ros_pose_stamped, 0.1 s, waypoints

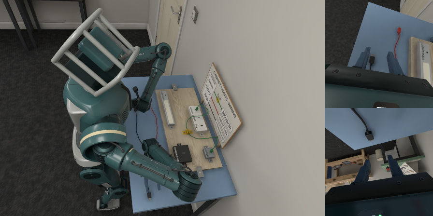R 236 -306 94, 1 -71 -71, 100 -1 2, 45. L 230 227 95, 0 73 -68, 100 2 2, 45. Base. Camera 87 -602 1129, 22 58 -79, 97 -19 13
right_pose: {position: {x: 0.2357, y: -0.3060, z: 0.0935}, orientation: {x: 0.659, y: 0.647, z: -0.265, w: 0.278}}
right_gripper: {position: 0.0447}
left_pose: {position: {x: 0.2301, y: 0.2266, z: 0.0952}, orientation: {x: -0.640, y: -0.657, z: -0.286, w: 0.276}}
left_gripper: {position: 0.0447}
base: {forward: 0.0000, left: 0.0000, turn_left: 0.000}

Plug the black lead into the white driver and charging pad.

right_pose: {position: {x: 0.2256, y: -0.3094, z: 0.0934}, orientation: {x: 0.644, y: 0.648, z: -0.287, w: 0.290}}
left_pose: {position: {x: 0.2199, y: 0.2276, z: 0.0950}, orientation: {x: -0.638, y: -0.645, z: -0.297, w: 0.297}}
base: {forward: -0.0003, left: 0.0001, turn_left: 0.000}
